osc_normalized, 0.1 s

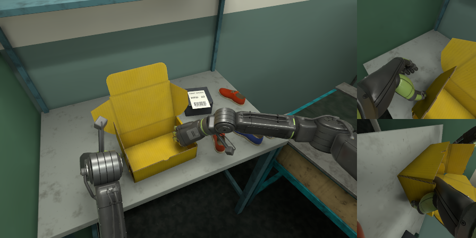R 611 -65 26, 69 -11 -71, -2 99 -17, 3, tips 15 34 124, 23 54 126, 4 51 123, -13 49 121, -28 51 109. L 588 218 103, 46 -46 -76, -48 -85 23, 66, tips 16 -6 124, 21 -87 126, 4 -87 125, -12 -88 122, -28 -90 109. Base. Camera 150 196 657, 63 -33 -71, -46 -89 1

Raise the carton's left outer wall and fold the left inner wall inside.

[0.057, -0.021, 0.001, -0.003, -0.002, -0.018, 1.00, 0.000, 0.000, 0.000, 0.000, 0.000, 0.000, 0.000, 0.000, 0.000, 0.000, 0.000, 0.000, 0.000, 0.000, 0.000, 0.074, -0.014, -0.004, -0.001, 0.002, -0.014, -0.40, -0.007, 0.001, 0.001, 0.000, 0.000, 0.000, 0.000, 0.000, 0.000, 0.000, 0.000, 0.000, 0.000, 0.000, 0.000, 0.000, 0.000, 0.000]
